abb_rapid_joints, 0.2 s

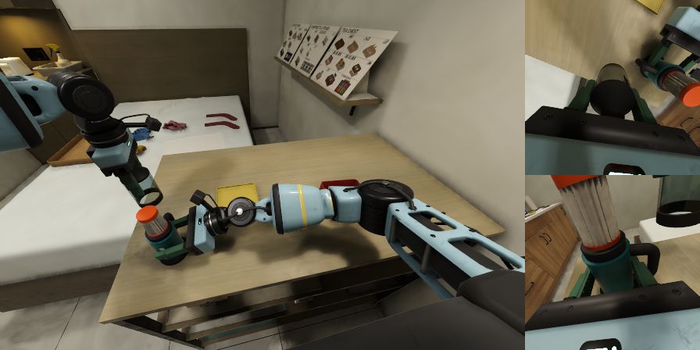R joints 94 17 -93 94 -56 14 -57, 450 172 57, -1 96 -27, 100 1 -1, 61. L joints 141 34 -115 86 111 -82 146, 564 216 159, 0 0 -100, -98 -18 0, 61. Torso joints 414. Base. Camera 191 -18 467, 72 -16 -67, -22 -98 0
T_ROB_R: MoveAbsJ [94.4,16.9,-93.1,93.5,-55.9,14.2,-57.3], vmax, fine, tool0;
T_ROB_R: g_MoveTo 60.6;
T_ROB_L: MoveAbsJ [141.2,33.9,-115.2,85.8,111.4,-81.9,145.9], vmax, fine, tool0;
T_ROB_L: g_MoveTo 60.8;
Set_torso [414.1];
Set_base [0.0,0.0,0.0];

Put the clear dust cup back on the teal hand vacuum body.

T_ROB_R: MoveAbsJ [94.4,17.0,-93.1,93.6,-55.9,14.1,-57.2], vmax, fine, tool0;
T_ROB_R: g_MoveTo 46.9;
T_ROB_L: MoveAbsJ [145.4,34.7,-112.2,89.1,114.0,-86.8,146.6], vmax, fine, tool0;
T_ROB_L: g_MoveTo 47.8;
Set_base [-0.2,0.0,0.0];
